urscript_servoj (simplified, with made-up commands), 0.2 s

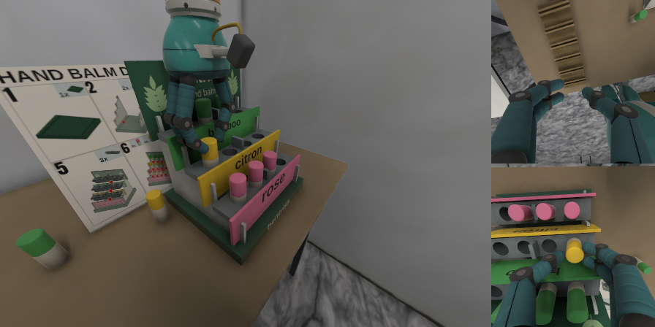R joints 94 54 -80 108 -87 80 142, 430 -116 180, 1 2 -100, -37 93 1, 25, tips 0 -21 146, 12 21 147, -12 21 147. L joints 102 119 -74 129 -64 96 -54, 270 399 341, 0 1 -100, 3 -100 -1, 26, tips 0 22 145, 12 -21 146, -12 -21 147. Torso joints 478. Base. Head -30 33. Camera 185 -44 291, 72 -42 -55, -50 -87 0
right: servoj([1.6401, 0.9484, -1.4035, 1.8918, -1.5221, 1.3993, 2.4782])
right: rq_move(204)
right: set_thumb([0.000, -0.021, 0.146])
right: set_index([0.012, 0.021, 0.147])
right: set_middle([-0.012, 0.021, 0.147])
left: servoj([1.7727, 2.0719, -1.2833, 2.2566, -1.1193, 1.6732, -0.9375])
left: rq_move(202)
left: set_thumb([0.000, 0.022, 0.145])
left: set_index([0.012, -0.021, 0.146])
left: set_middle([-0.012, -0.021, 0.147])
set_torso([0.478])
set_base([0.000, 0.000, 0.0000])
set_head([-0.5219, 0.5802])

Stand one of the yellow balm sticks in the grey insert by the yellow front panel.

right: servoj([1.6638, 0.9589, -1.3845, 1.8913, -1.4911, 1.4251, 2.4722])
right: rq_move(161)
right: set_thumb([0.000, -0.033, 0.146])
right: set_index([0.012, 0.032, 0.147])
right: set_middle([-0.012, 0.032, 0.147])
left: set_middle([-0.012, -0.022, 0.146])
set_base([0.000, 0.000, -0.0001])
